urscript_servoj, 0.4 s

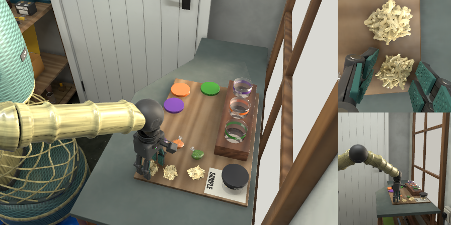R joints 136 57 27 107 108 64 73, 683 -441 839, 0 0 -100, -65 -76 0, 57. Torso joints 532. Camera 712 -983 1631, 4 70 -71, 100 -4 1
servoj([2.3720, 0.9945, 0.4724, 1.8729, 1.8836, 1.1100, 1.2788])
rq_move(126)
set_torso([0.532])

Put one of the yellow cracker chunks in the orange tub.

servoj([2.3710, 0.9958, 0.4703, 1.8745, 1.8806, 1.1053, 1.2844])
